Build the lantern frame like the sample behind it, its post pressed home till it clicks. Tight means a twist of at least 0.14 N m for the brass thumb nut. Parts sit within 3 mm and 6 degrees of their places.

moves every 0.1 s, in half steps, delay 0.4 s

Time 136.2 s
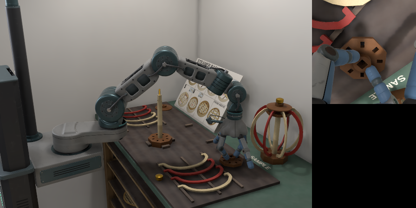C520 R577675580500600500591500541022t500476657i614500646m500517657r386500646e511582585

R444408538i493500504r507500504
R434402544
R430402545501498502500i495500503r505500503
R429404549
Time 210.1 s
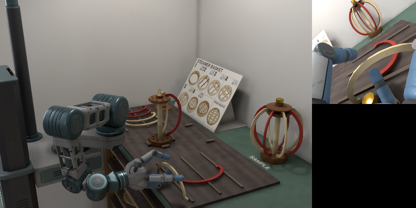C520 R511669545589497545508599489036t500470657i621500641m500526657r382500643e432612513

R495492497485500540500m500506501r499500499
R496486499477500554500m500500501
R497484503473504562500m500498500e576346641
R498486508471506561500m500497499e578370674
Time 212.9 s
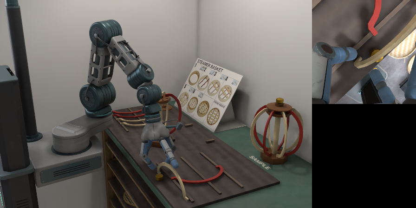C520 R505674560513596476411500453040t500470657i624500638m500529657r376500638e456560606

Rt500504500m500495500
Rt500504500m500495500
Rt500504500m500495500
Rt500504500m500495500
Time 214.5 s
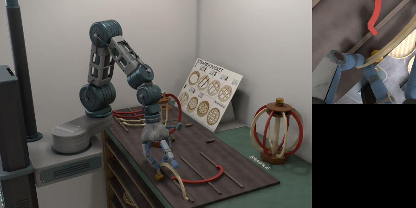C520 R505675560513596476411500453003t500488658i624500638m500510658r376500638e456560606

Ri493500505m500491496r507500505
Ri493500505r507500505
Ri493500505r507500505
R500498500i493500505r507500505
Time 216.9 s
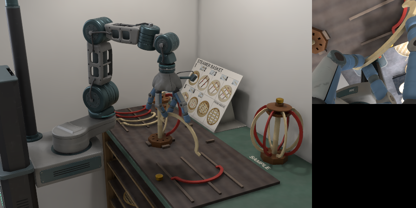C520 R514628581500600500435499424001t500488657i598500656m500509657r403500656e449558612

R507472584500480500500
R491490574500488500500
R482504561
R481512547500498500500
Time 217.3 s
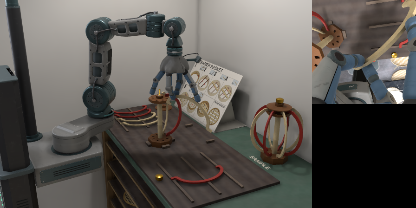C520 R522617600499600500456500410001t500488657i598500656m500509657r403500656e452559613

R486514532
R489514522
R492514515
R495516511e491502512
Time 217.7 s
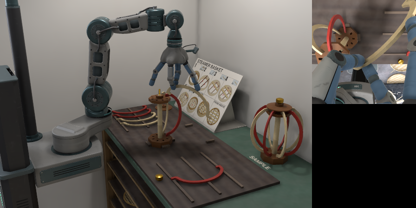C520 R521615614499600500463500407001t500488657i598500656m500509657r403500656e450559616

R495518511
R496518509500498498500
R506514501
R513510497500500500500
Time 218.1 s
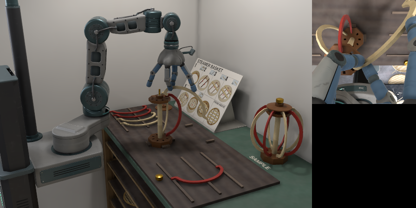C520 R518619620499600500464500407001t500488657i598500656m500509657r403500656e447559619

R515510495
R514510495
R512510494
R512512494
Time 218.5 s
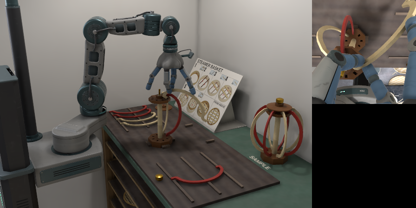C520 R518622621500600500464500407001t500488657i598500656m500509657r403500656e447559619

R511514496
R509514496
R505510497
R502504499
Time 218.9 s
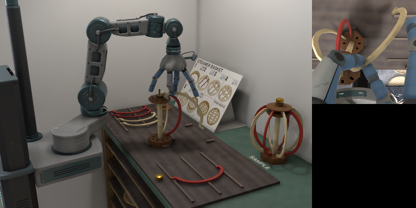C520 R521624620500600500464500407001t500488657i598500656m500509657r403500656e450559619

hold
hold
R500506500499500496500t500504498i501500499m500492496r499500499
R500512500497500493500t500503499i504500498m500493497r496500498
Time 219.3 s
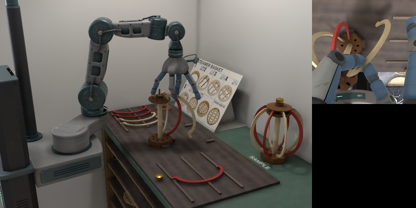C520 R523627619499600500464500407001t500488657i598500656m500509657r403500656e451560619

R498516500497500493500i507500497m500494497r493500497
R500514498497500493500t500503499i508500496r492500496
R500504498t500503499i508500496m500495498r492500496
R500492500499500498500i507500496m500496498r493500496
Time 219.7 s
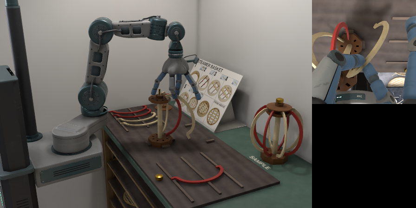C520 R523628619501600500464500407002t500488657i598500656m500509657r402500655e450560619

R501488502500500500500i506500496r494500496
R501490502501500502500i505500496r495500496
R501494506504500509500t500502499i504500497r496500497
R502500511505500514500r497500498
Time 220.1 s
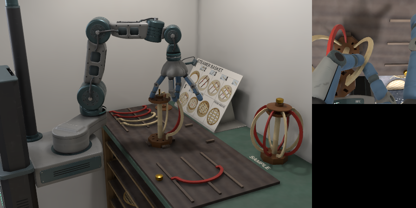C520 R523629619505600498464500407002t500488658i607500651m500509658r393500651e448559620

R502502511505500515500i502500498r497500498
R500502508505500515500m500496498
R501502504506500512500i501500499
R501502502504500507500i501500499
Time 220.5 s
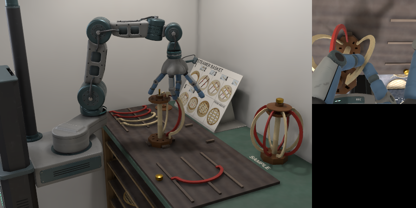C520 R523628620501600500464500407002t500488658i613500647m500509658r388500647e451560619

R500502500
R498502500
hold
hold
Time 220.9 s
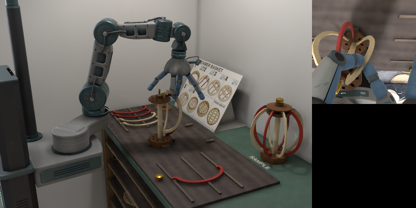C520 R523628622492600502464500407003t500487658i614500646m500509658r386500646e457561617

hold
hold
hold
R502502499499500498500
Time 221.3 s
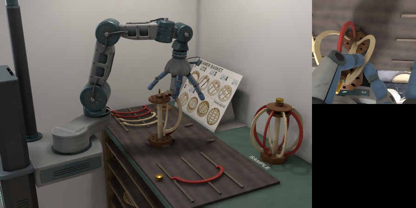C520 R523628622491600504464500407003t500487658i615500645m500509658r385500646e458561616

R502504499499500496500
R502504499499500496500
R505502497499500496500
R504504499497500495500
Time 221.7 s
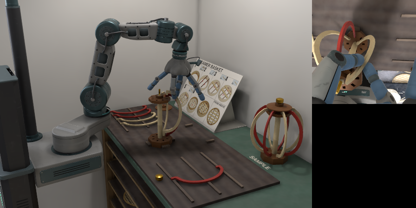C520 R523628622491600504464500407003t500487658i615500645m500509658r385500646e458561617

R502502500497502495500
R500500500
R500500498
hold
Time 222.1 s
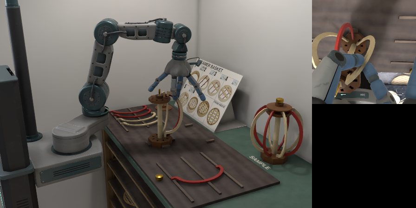C520 R524629622494600503464501407003t500487658i615500645m500509658r385500646e456561617

R500500500
hold
hold
R502500500
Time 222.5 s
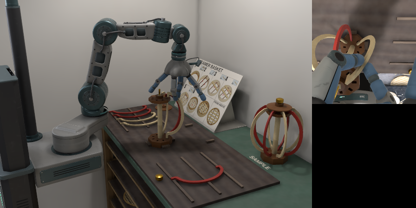C520 R524630621496600502463500407003t500487658i615500645m500509658r385500646e455561618

hold
R502500500
R501500502
R501502502
